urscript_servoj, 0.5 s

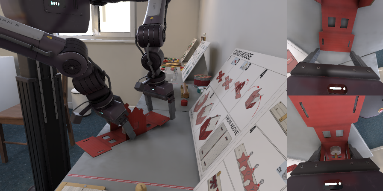R joints 58 43 -93 96 -41 -8 52, 446 -53 16, 10 50 -86, -98 19 0, 81. L joints 89 12 -126 82 -66 -4 60, 482 128 29, 5 23 -97, -98 20 0, 101. Torso joints 792. Base. Camera 838 -504 310, -54 79 -29, 82 57 1
servoj([1.0203, 0.7486, -1.6206, 1.6735, -0.7085, -0.1340, 0.9052]) # right
rq_move(67) # right
servoj([1.5452, 0.2155, -2.1948, 1.4325, -1.1496, -0.0701, 1.0477]) # left
rq_move(20) # left
set_torso([0.792])
set_base([0.000, 0.000, 0.0000])

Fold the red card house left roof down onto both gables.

servoj([1.0170, 0.7492, -1.6189, 1.6740, -0.7019, -0.1327, 0.9085]) # right
rq_move(75) # right
servoj([1.6437, 0.1286, -2.1565, 1.4844, -1.2785, -0.0053, 1.1505]) # left
rq_move(25) # left
set_base([0.000, 0.000, 0.0003])
